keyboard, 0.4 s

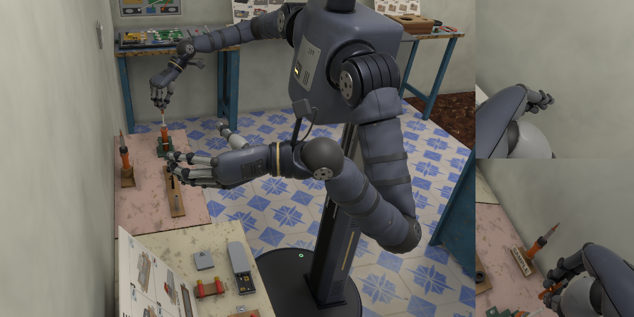R -252 658 1254, -12 98 -14, -66 -19 -73, 0, tips 15 39 124, 24 56 125, 7 52 125, -10 42 59, -21 41 54. L -60 378 583, -72 5 69, 67 -16 72, 96, tips 15 12 123, 21 -106 124, 4 -106 125, -13 -107 122, -28 -104 102. Base. Camera 873, 2 58 82, 100 -3 0

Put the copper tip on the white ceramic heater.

R> a3 f2 w12 x1 thumb 2 1 1
